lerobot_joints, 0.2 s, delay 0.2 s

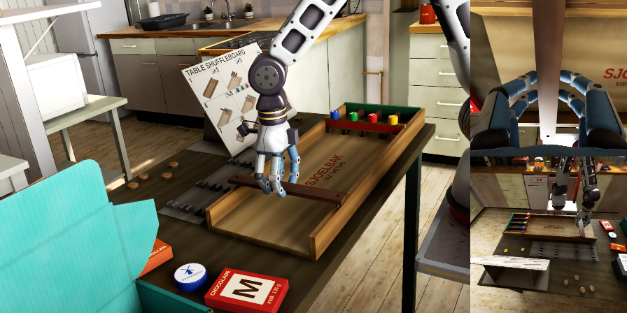R joints -26 17 122 1 42 114, 694 191 81, -1 0 -100, 2 -100 0, 30, tips 18 -23 146, 18 23 146, -18 22 146, -18 -24 146. Torso joints 362. Base. Camera 227 961 543, 55 -74 -39, -82 -55 -12
{"j1.pos": -25.5, "j2.pos": 16.8, "j3.pos": 121.6, "j4.pos": 0.7, "j5.pos": 42.1, "j6.pos": 113.7, "grip.pos": 24, "thumb_x.pos": 18.4, "thumb_y.pos": -23.2, "thumb_z.pos": 146.1, "index_x.pos": 18.4, "index_y.pos": 23.3, "index_z.pos": 146.2, "middle_x.pos": -18.4, "middle_y.pos": 22.1, "middle_z.pos": 146.0, "ring_x.pos": -18.4, "ring_y.pos": -24.4, "ring_z.pos": 146.1, "t1.pos": 362.5, "forward.pos": 0.0, "left.pos": 0.0, "turn_left.pos": 0.0}

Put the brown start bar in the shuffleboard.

{"j1.pos": -25.5, "j2.pos": 17.3, "j3.pos": 121.8, "j4.pos": 0.7, "j5.pos": 41.3, "j6.pos": 113.7, "grip.pos": 12, "thumb_x.pos": 18.4, "thumb_y.pos": -9.2, "thumb_z.pos": 141.4, "index_x.pos": 18.4, "index_y.pos": 3.7, "index_z.pos": 139.1, "middle_x.pos": -18.4, "middle_y.pos": 3.4, "middle_z.pos": 139.0, "ring_x.pos": -18.4, "ring_y.pos": -4.7, "ring_z.pos": 139.6, "t1.pos": 362.5, "forward.pos": 0.0, "left.pos": 0.1, "turn_left.pos": 0.0}
